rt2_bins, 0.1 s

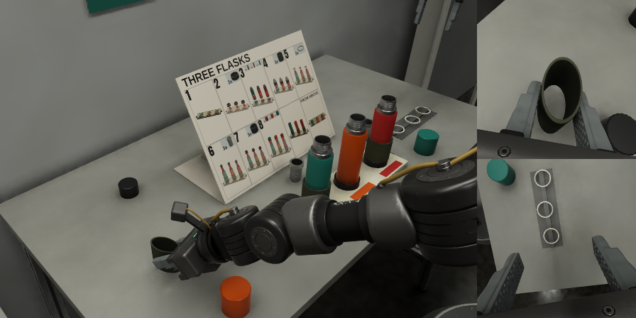R 439 -378 272, 7 25 -96, 96 -29 0, 74. L 774 471 52, 78 -5 -62, -7 -100 0, 34. Base. Camera 413 944 687, 34 -74 -58, -91 -42 0

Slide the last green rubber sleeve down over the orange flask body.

0 128 128 128 128 128 128 83 120 115 139 129 128 127 181 128 128 128
